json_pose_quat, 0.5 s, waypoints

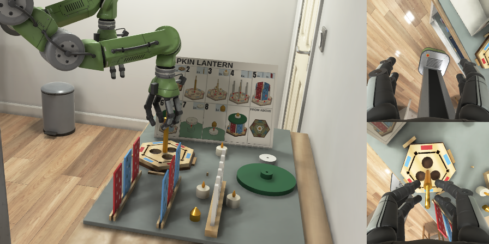R 396 -184 144, 0 0 -100, 34 -94 0, 28, tips 19 -22 147, 18 22 147, -18 22 146, -18 -22 146. L 345 171 221, 0 0 -100, 20 -98 0, 126, tips 18 74 147, 18 -74 147, -18 -74 147, -18 74 147. Base. Camera -198 -1298 657, 48 80 -37, 87 -49 7
{"right": {"position": [0.396, -0.184, 0.144], "rotation": [0.001, -0.985, -0.171, 0.000], "gripper": 0.028, "thumb": [0.019, -0.022, 0.147], "index": [0.018, 0.022, 0.147], "middle": [-0.018, 0.022, 0.146], "ring": [-0.018, -0.022, 0.146]}, "left": {"position": [0.345, 0.171, 0.221], "rotation": [0.000, 0.995, 0.100, 0.000], "gripper": 0.126, "thumb": [0.018, 0.074, 0.147], "index": [0.018, -0.074, 0.147], "middle": [-0.018, -0.074, 0.147], "ring": [-0.018, 0.074, 0.147]}, "base": [0.000, 0.000, 0.000]}

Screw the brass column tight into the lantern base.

{"right": {"rotation": [0.000, -0.985, -0.170, 0.000], "gripper": 0.010, "thumb": [0.019, -0.013, 0.147], "index": [0.018, 0.013, 0.147], "middle": [-0.018, 0.013, 0.147], "ring": [-0.018, -0.013, 0.147]}}
